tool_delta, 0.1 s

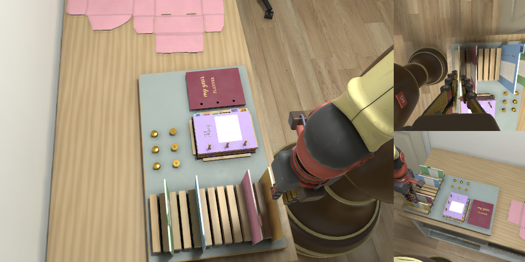R 179 624 158, 0 100 0, -99 0 -12, 8. Base. Camera 1555, 1 91 42, 100 -1 0

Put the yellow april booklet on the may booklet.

R499502506500501500501 B500500500
